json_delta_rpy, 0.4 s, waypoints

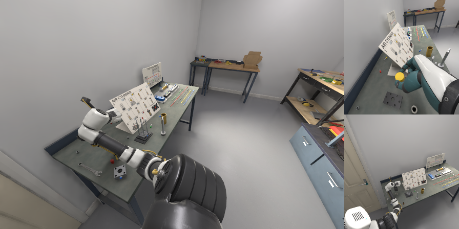R 530 -522 1086, 66 -23 -72, -32 -95 1, 15, tips 16 25 124, 15 66 125, 7 44 65, -10 42 57, -21 41 52. Base. Head -74 35. Camera 24 -90 1510, 21 -79 -58, -96 -27 2

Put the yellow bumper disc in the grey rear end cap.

{"arm": {"position": {"x": 0.4, "y": 0.7, "z": 0.2}, "grip": 0.00, "thumb": {"thumb_x": 1.1, "thumb_y": 5.3, "thumb_z": -1.1}, "index": {"index_x": 0.7, "index_y": -5.6, "index_z": -1.2}, "middle": {"middle_x": 0.0, "middle_y": 0.5, "middle_z": -0.6}, "ring": {"ring_x": -0.1, "ring_y": -0.1, "ring_z": -0.2}, "little": {"little_x": -0.1, "little_y": -0.1, "little_z": -0.4}}, "base": {"forward": -28.7, "left": -22.4, "turn_left": -12.0}, "head": {"pan": 0.1, "tilt": 0.0}}
